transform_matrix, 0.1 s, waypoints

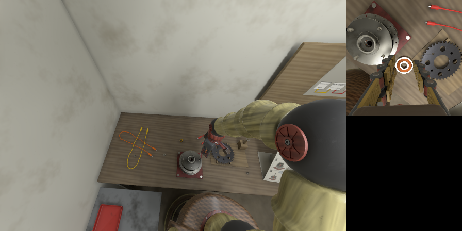R 390 130 181, 0 -2 -100, 88 -48 1, 35. Base. Camera 43 218 973, 53 20 -82, 35 -94 0
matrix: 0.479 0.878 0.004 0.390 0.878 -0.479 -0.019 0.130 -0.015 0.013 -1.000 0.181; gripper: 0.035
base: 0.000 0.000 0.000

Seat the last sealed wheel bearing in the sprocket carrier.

matrix: 0.478 0.878 -0.003 0.343 0.878 -0.478 0.000 0.192 -0.002 -0.003 -1.000 0.166; gripper: 0.000
base: 0.001 0.001 0.000
